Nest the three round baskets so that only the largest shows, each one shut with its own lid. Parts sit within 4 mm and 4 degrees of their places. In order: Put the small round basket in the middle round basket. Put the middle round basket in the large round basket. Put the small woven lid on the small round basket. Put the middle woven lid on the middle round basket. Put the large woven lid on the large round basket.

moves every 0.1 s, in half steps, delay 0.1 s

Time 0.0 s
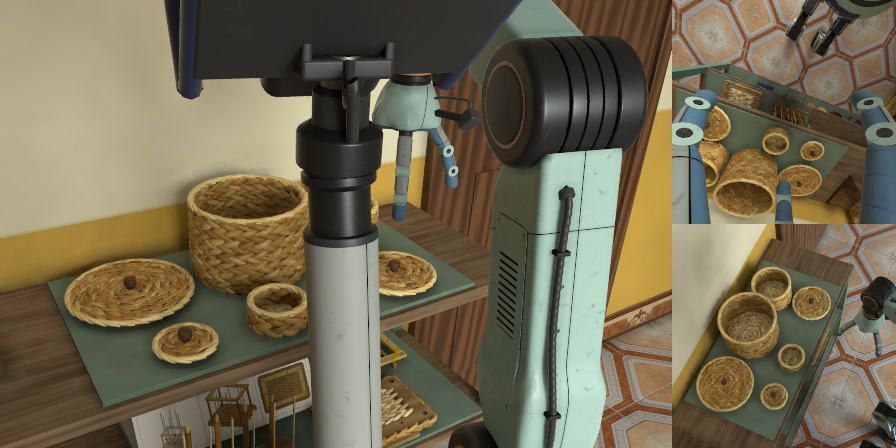C525 R528585470500600501409500458142t500418647i571541647m429541647e550532387

hold
B504499500
B513495500
B525489500
B537484500
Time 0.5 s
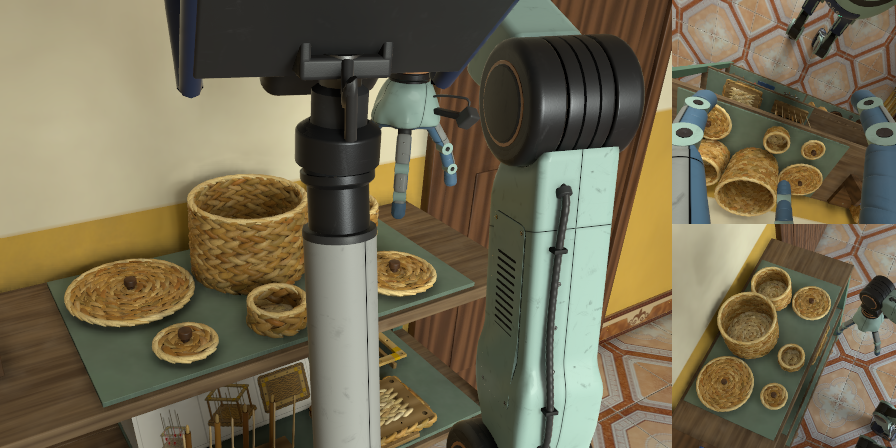C525 R528585473500600501409500458142t500418647i571541647m429541647e550532389

B547481500
B554478500
B557476500
B558476500
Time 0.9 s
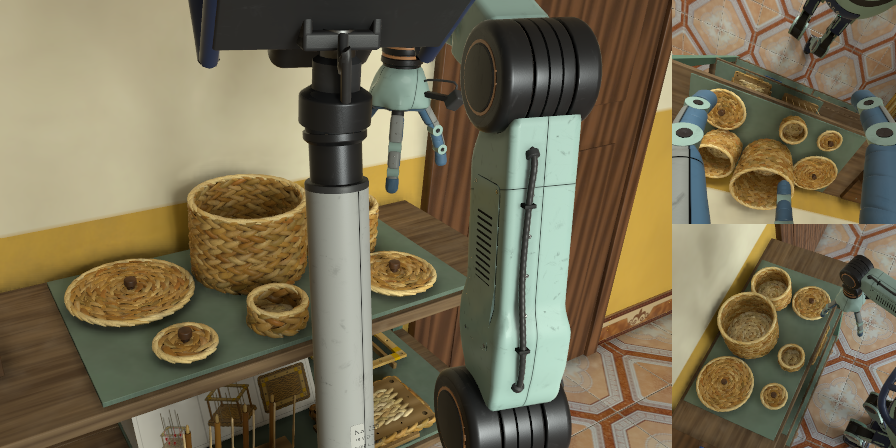C525 R527585496500600501409500458142t500418647i571541647m429541647e549532409

B556477500
B550479500
B542482500
B532487500
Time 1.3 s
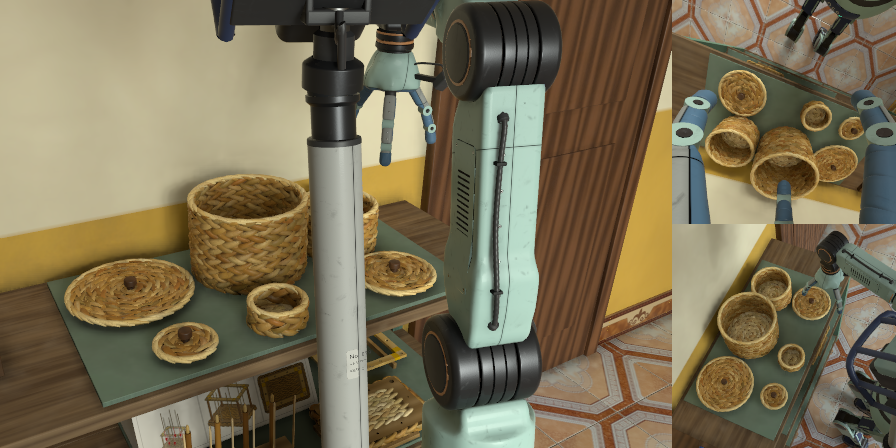C525 R527585522500600500409500458142t500418647i571541647m429541647e549532435

B520492500
hold
hold
hold
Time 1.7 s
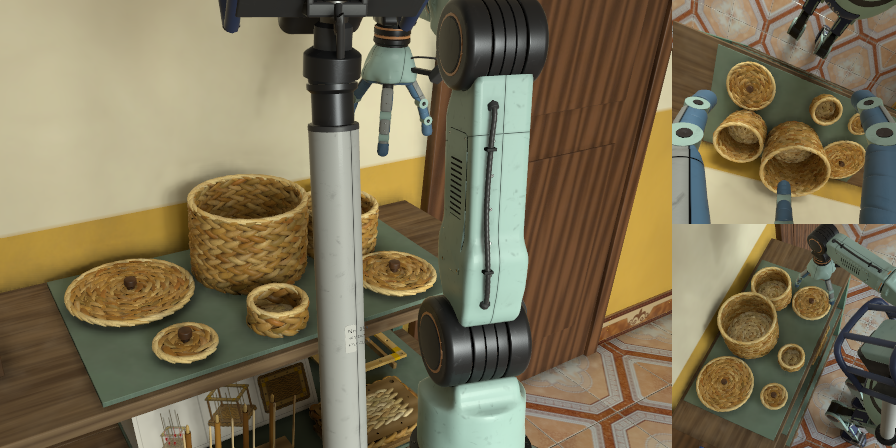C525 R526585531500600500409500458142t500418647i571541647m429541647e548532446

hold
hold
hold
hold
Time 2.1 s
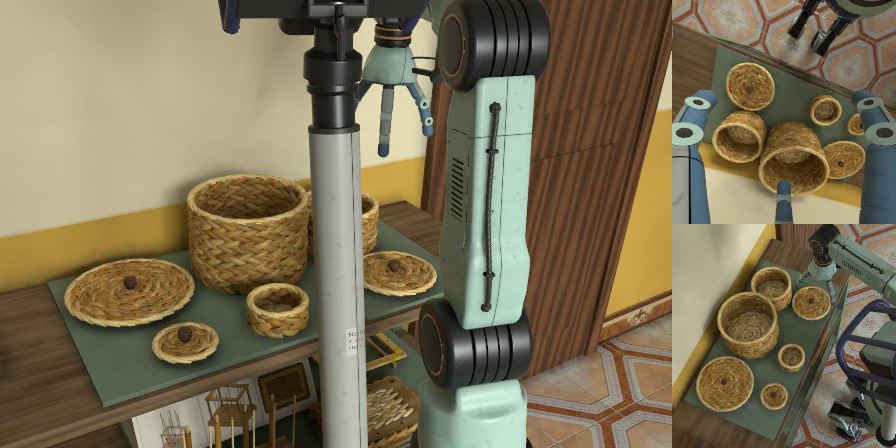C525 R526585530500600500409500458142t500418647i571541647m429541647e548532445

R478526492498500506500t500505500i495497500m505497500
R454554483495500509500t500512500i490494500m510494500
R440572479494500511500t500511500i490494500m510494500
R434576476495500512500t500509499i491495499m509495499
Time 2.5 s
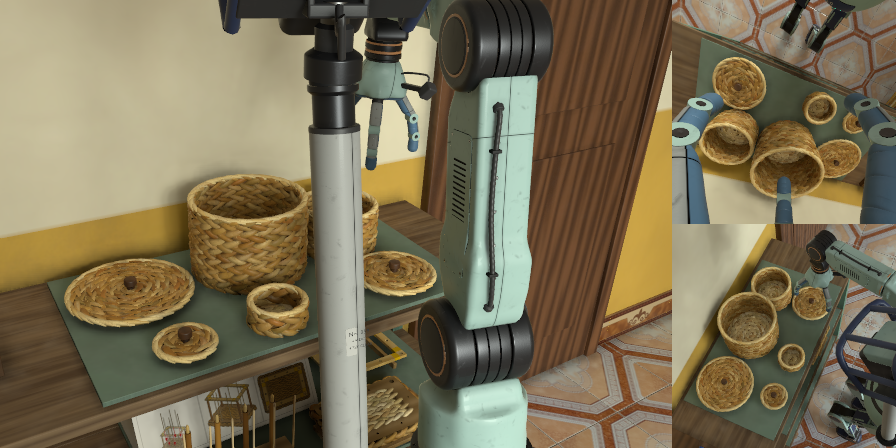C525 R520593527496600498409495458129t500427647i563536647m437536647e549532445

R431580474495500512500t500506500i491495500m509495500
R431580474494500513500t500505500i490495500m510495500
R431582477494500513500t500506500i490494500m510494500
R431582477494500513500t500507500i490494500m510494500
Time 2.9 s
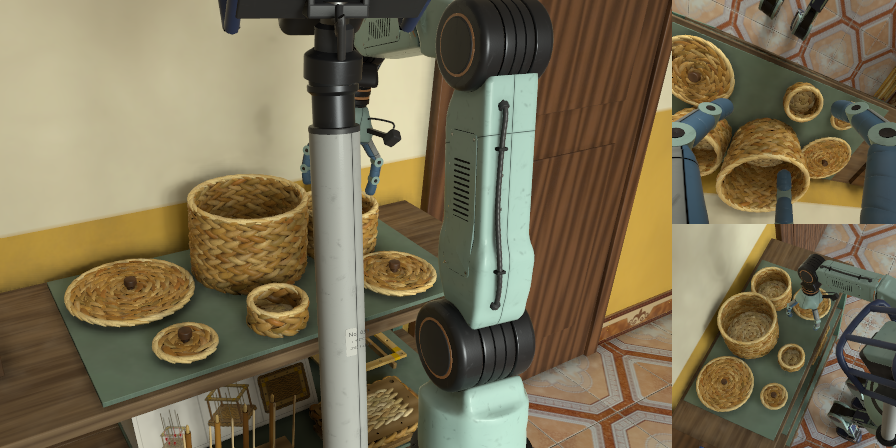C525 R504611522487599494410486459106t500436647i551530647m449530647e549532448

R431580474495500512500t500508500i490494500m510494500
R431582474495500512500t500508500i490494500m510494500
R431582474496502515500t500508500i490494500m510494500
R431582477496502515500t500509500i490494500m510494500
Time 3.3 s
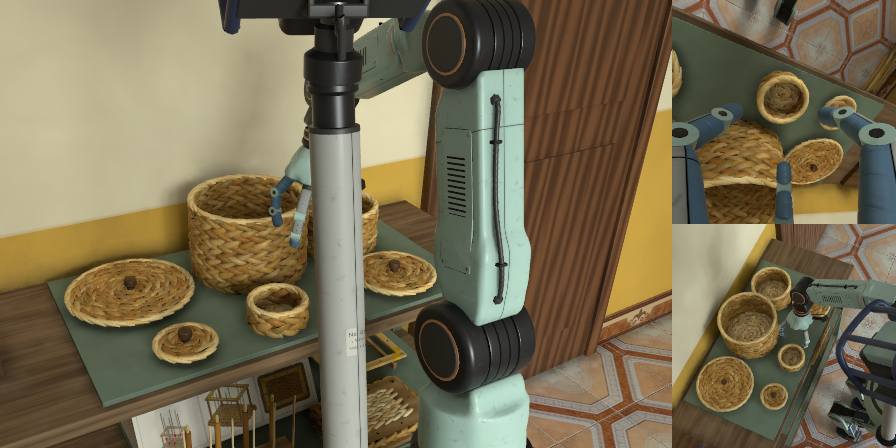C525 R489628516479597490412477459080t500446647i539523647m461523647e546533454

R431582477494500513500t500509500i489494500m511494500
R434578476494500513500t500511500i490494500m510494500
R440570479494500513500t500512500i495497500m505497500
R456552484495500512500t500512500i496498500m504498500
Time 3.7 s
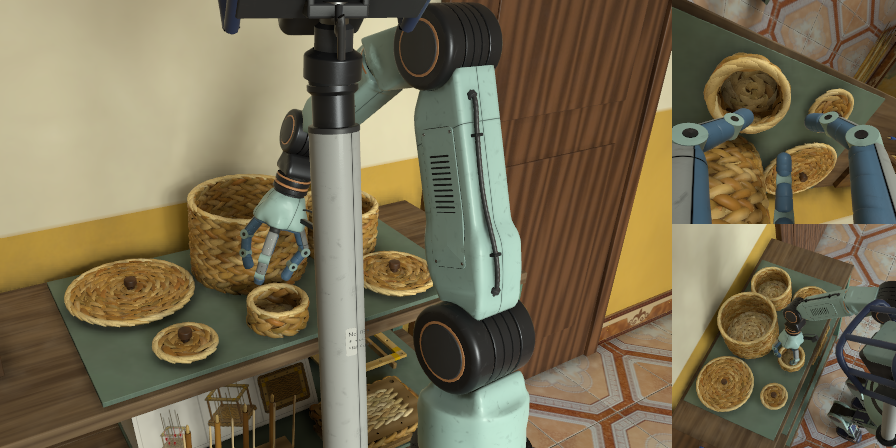C525 R474646510471594486414467461054t500458647i527516647m473516647e539536463

R475530492498500509500t500506500
Rt500506498i489494496m511494496
Rt500505500i499500500m501500500
Rt500508498i492496497m508495497
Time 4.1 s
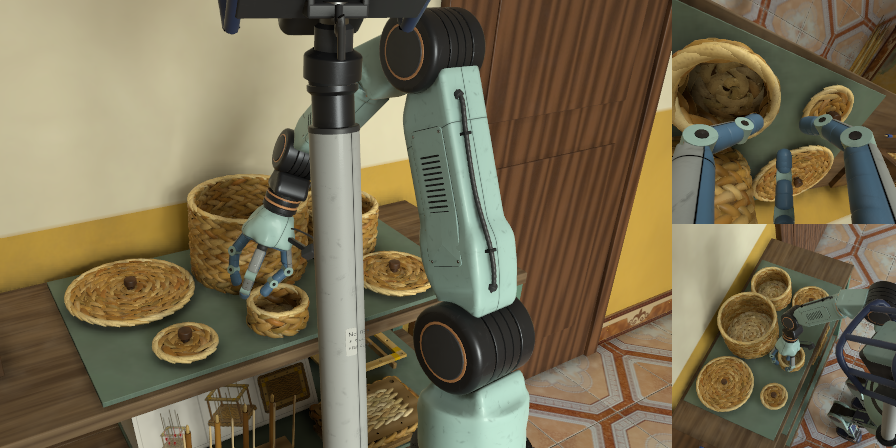C525 R469651509466593484416463461036t500468646i521512645m479512645e534538468

R500504500t500503501i498499502m502499502
R497522500t500510501i492495501m508495501
R497542500t500509501i493495501m507496501
R499548502t500512500i496497500m504497500
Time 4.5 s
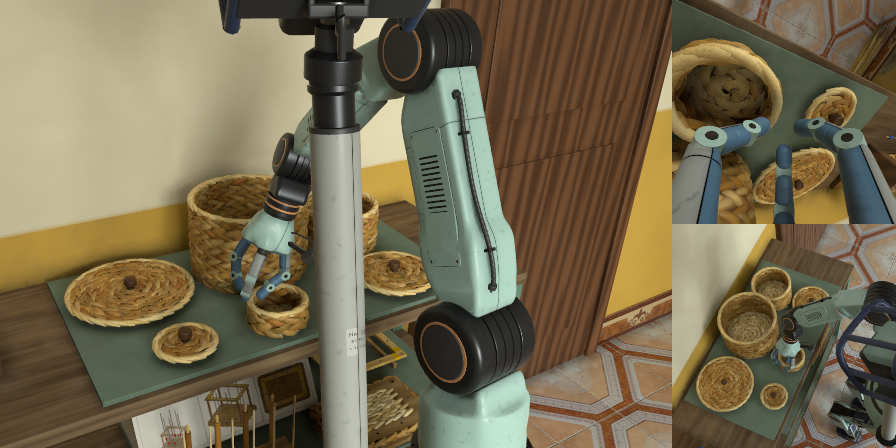C525 R469654509466593484416463461023t500478647i516509647m484509647e534539469

R499540502t500503500i496498500m504498500
R500524500t500504498i494497497m506497497
R503512500t500506496i490493494m510493494
R503506500t500508496i490492494m510492494
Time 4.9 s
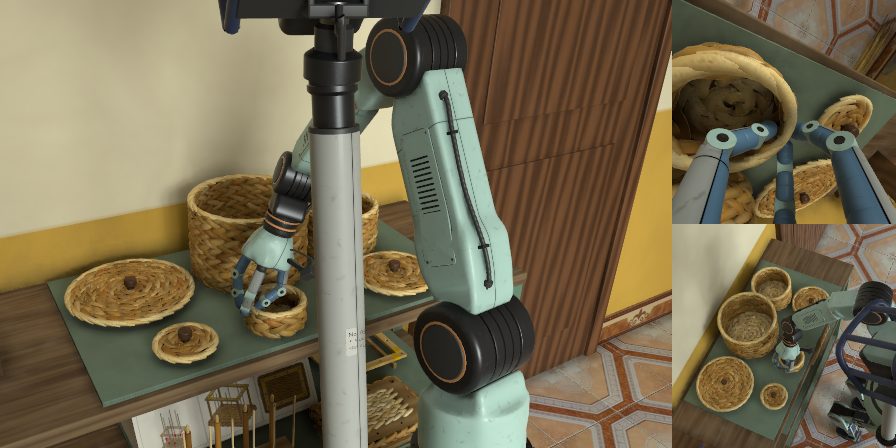C525 R469661509466593484416463461012t500484646i511508646m489508646e530541473

R502504501t500508497i491491495
Rt500509497i492490495m508491495
R502500501t500509496i491489494m508490494
R502478501t500510495i491488492m509489493
R502454501t500511495i490488492m510488492
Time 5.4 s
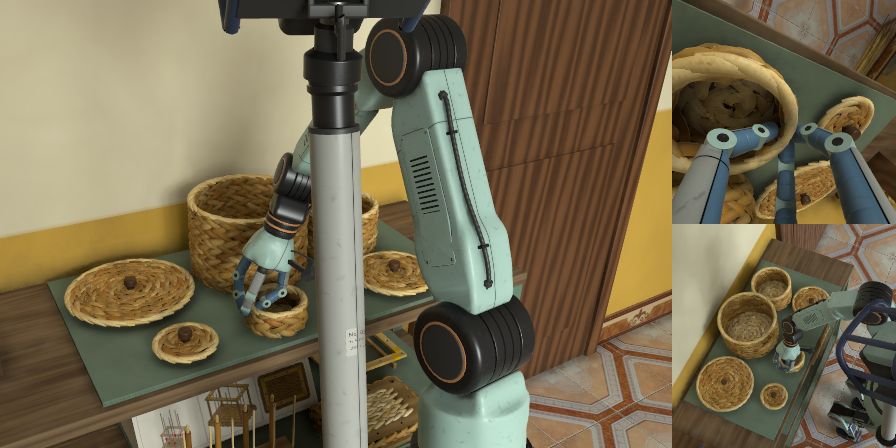C525 R469662509466593484416463461009t500485646i508508646m492508645e530541473

R505444504t500513494i490488491
R511442509
R531444526t500516492i490489492m509490493
R551448542
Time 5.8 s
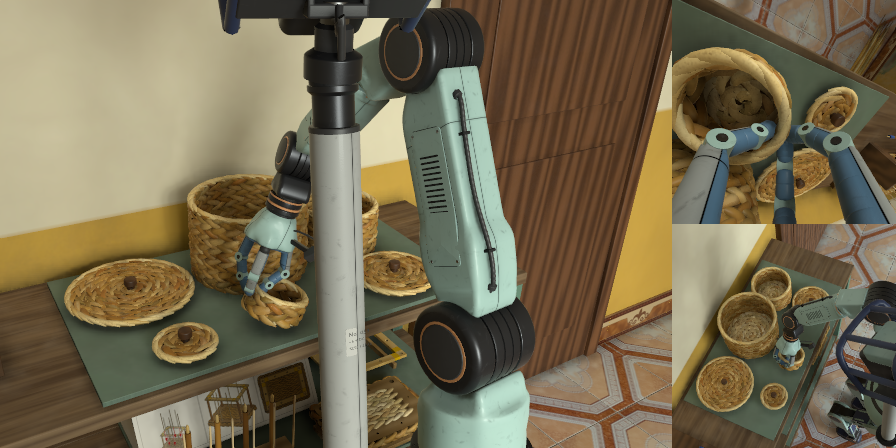C525 R471650510466593485416463461005t500483647i507504644m494504643e535538468

R565450554
R570450560m507490494
R569450565
R563452568i491489493m507489494
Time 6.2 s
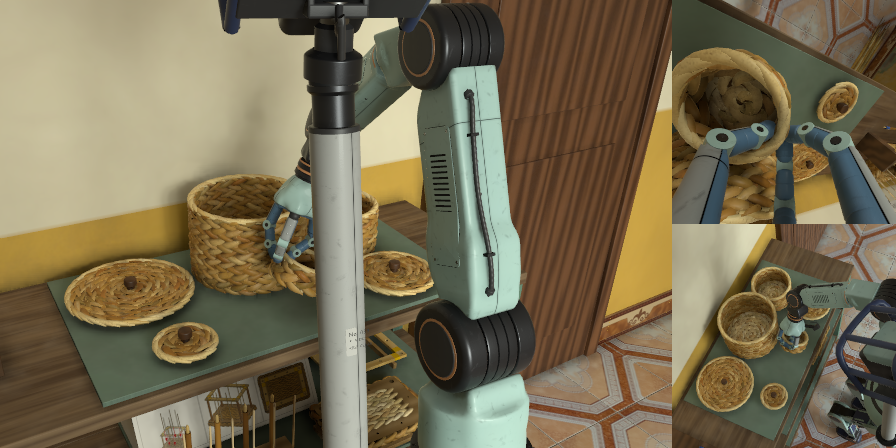C525 R484639521466593484416462461005t500483647i507504644m494504643e540536465

R558452574
R550454581
R542456587
R534458591t500517491i492489494m506489495
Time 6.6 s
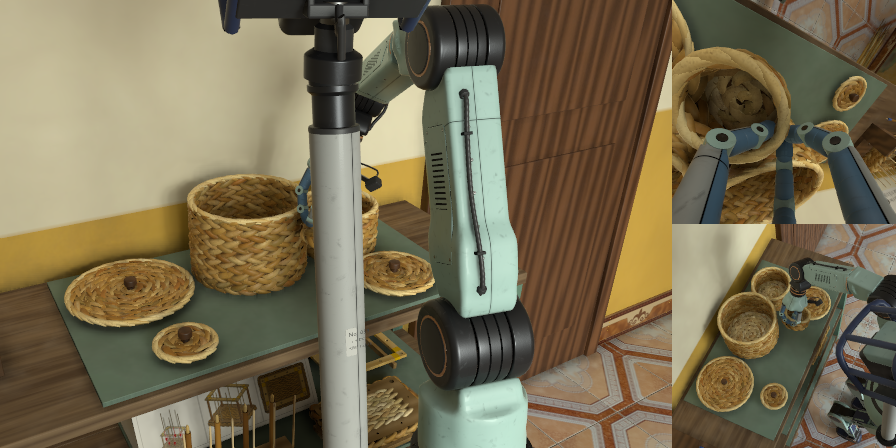C525 R497628537466593484416462461005t500483647i507504644m494504644e541538470

R525464596
R514470602
R501482605
R491494605t500518491i493489494m505489495
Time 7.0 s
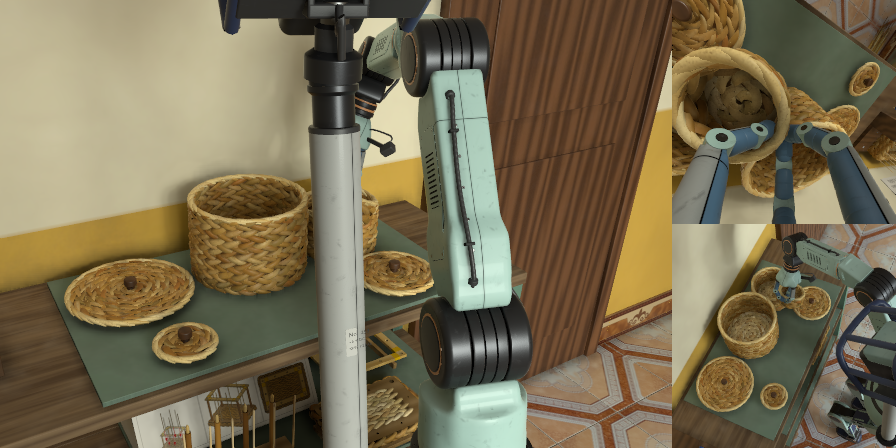C525 R502620558466593484416463461005t500482647i507503644m494503644e540545484

R484504607
R481512604
R483516590t500519490i494489494m504489495
R486514567
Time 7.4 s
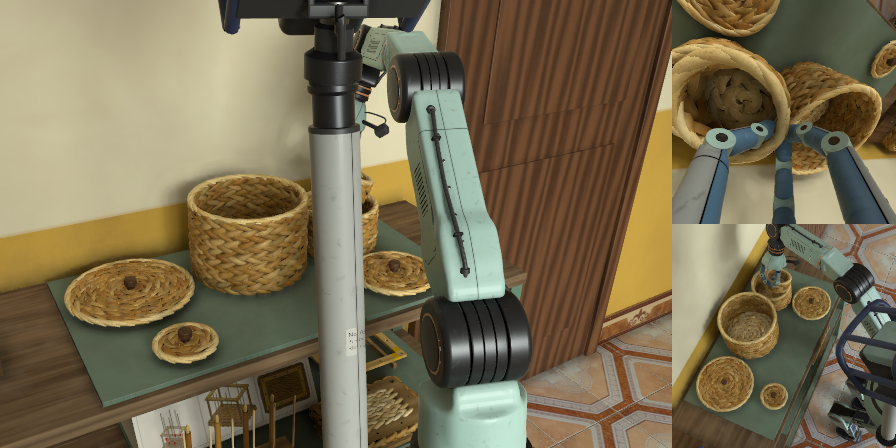C525 R500620580467593484416463461005t500482647i507503644m494503644e538561505

R492508535
R495504512
hold
hold
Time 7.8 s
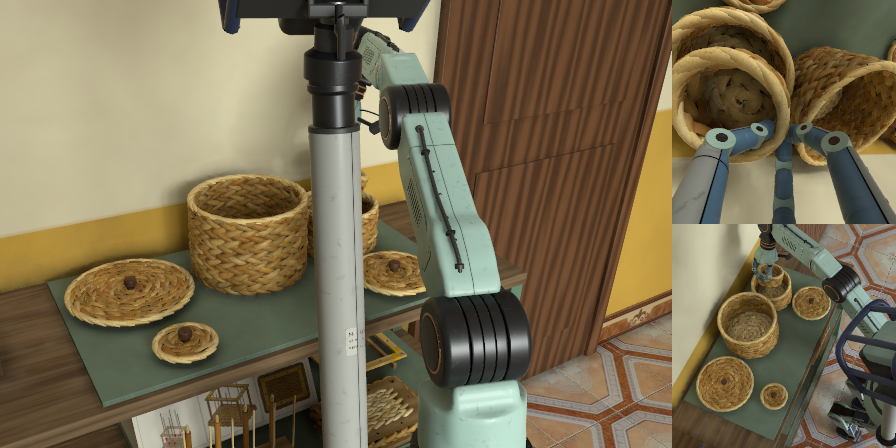C525 R498622589467593484416463461005t500482647i507503644m494503644e536574514

R501534498
R503570497i495489494m503489495
R501588498
R500592500
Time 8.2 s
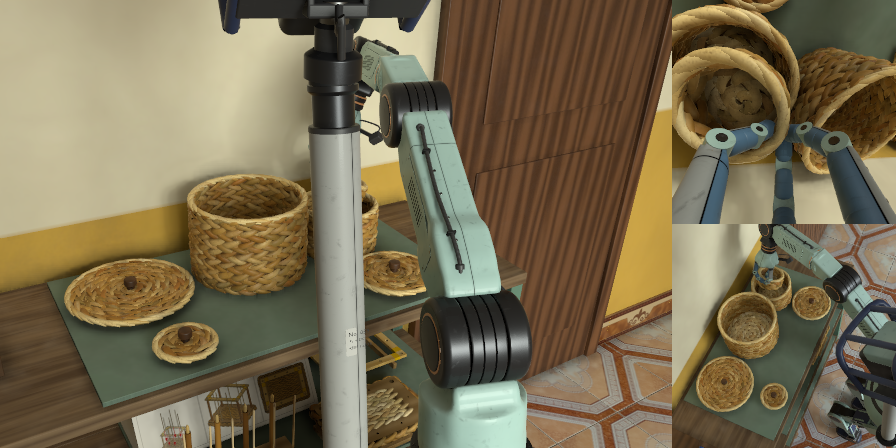C525 R498627589466593484416463461005t500482647i507503644m494503644e537572514

R500588497
R501576498
R500560500
R500548500
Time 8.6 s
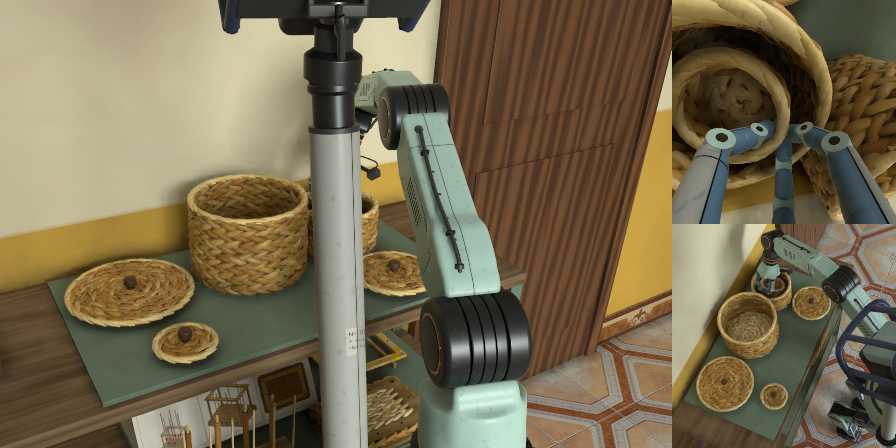C525 R498648589466593484416462461005t500482647i507503644m494503644e536574515

R501544498t500520489
R500540500
R500524500
R500508500
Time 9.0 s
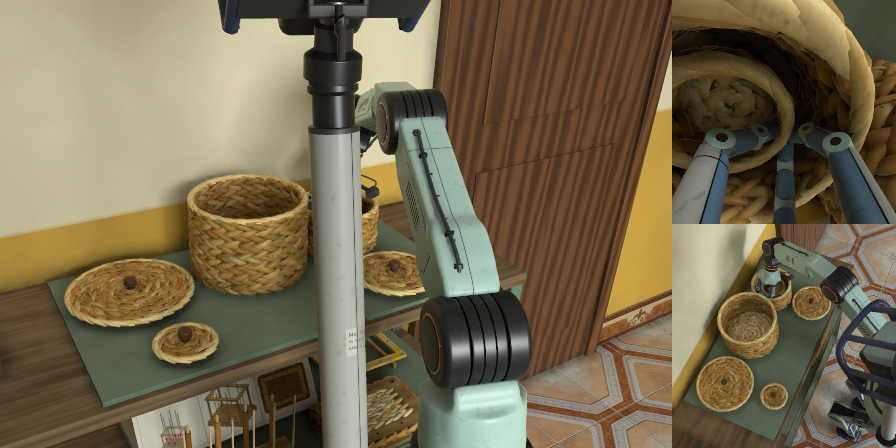C525 R498658589467593484416463461007t500484645i507506645m493506645e536577516

hold
hold
Rt500509496i496494497m503494497
R500496500t500499500i499500500m501500500
R500480500t500498500i502501500m498501500
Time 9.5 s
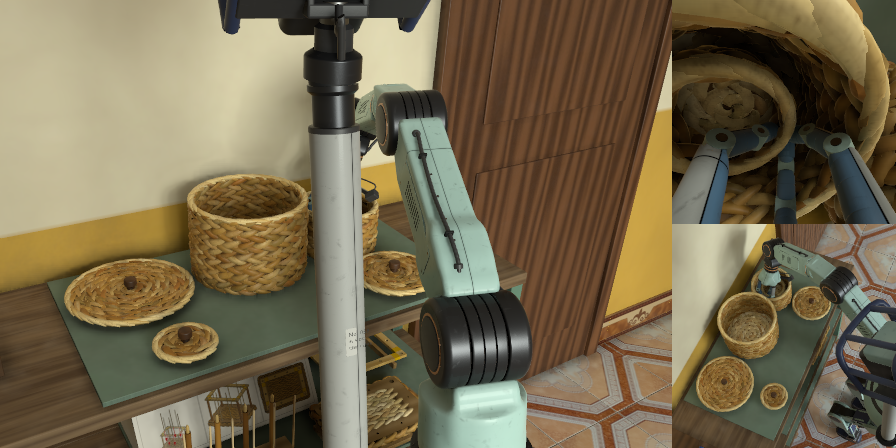C525 R498658589467593485416463461008t500485645i507507646m493507646e535577516

R502464501500500500500t500496500i504501500m496501500
R503458503505500488500t500489500i514506500m486506500
R509464505510500475500t500487501i514506501m485506501
R521476509514500467500t500494501
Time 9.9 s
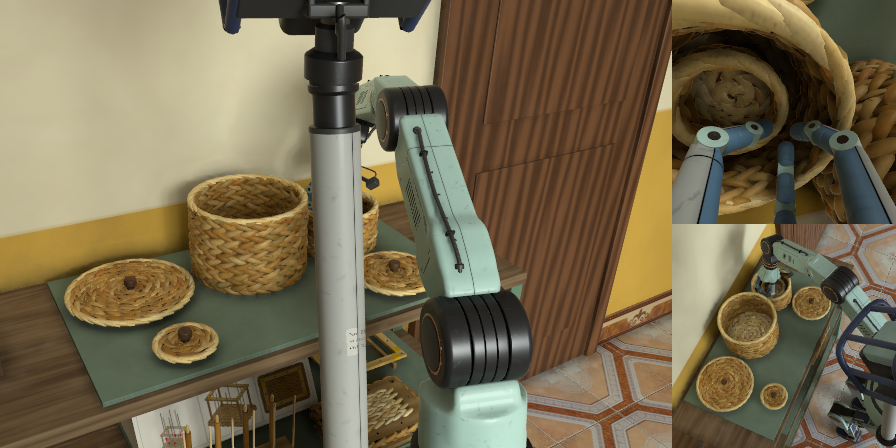C525 R499651589472595487414469460025t500476645i515511646m485511646e535575515

R534490518515500466500t500500501
R536500519516500469500m498500500
R528504516513500472500i501500500
R516502508508500484500
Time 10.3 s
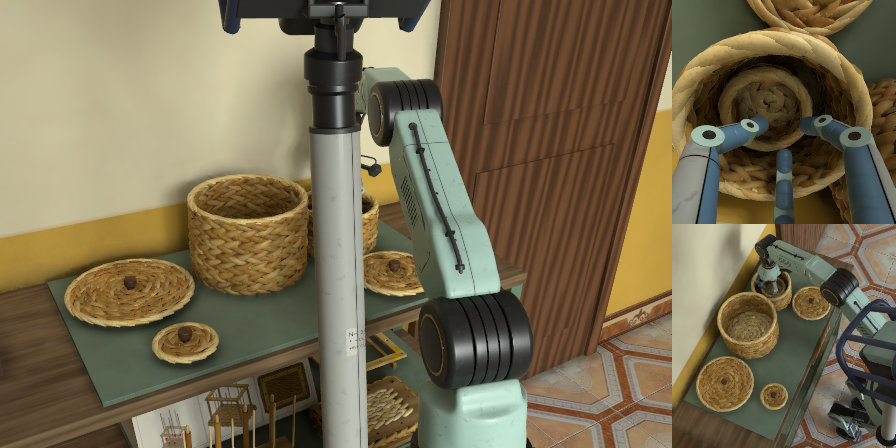C525 R507650593495600498409494458037t500473647i523514647m477514646e532571512

R506502502
hold
hold
R500502500t500494500i505503500m495503500
R502502501t500482500i516509500m485509500
